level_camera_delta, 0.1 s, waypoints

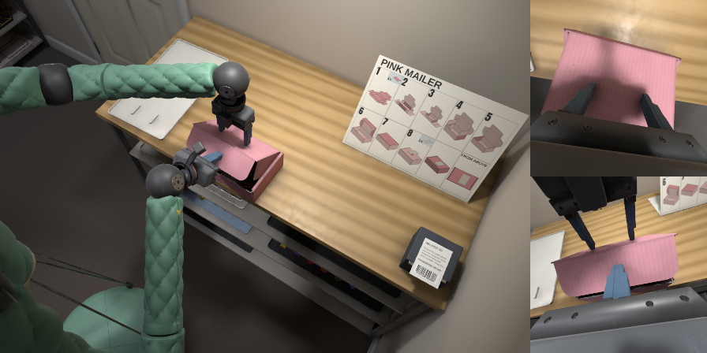R -147 927 579, 48 55 69, 82 0 -57, 0. L -102 931 656, -4 100 -6, 82 0 -57, 79. Base. Camera 1095, -1 87 48, 100 2 0

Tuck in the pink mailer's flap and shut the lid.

R502515503498500502501 L498504498 B500500500
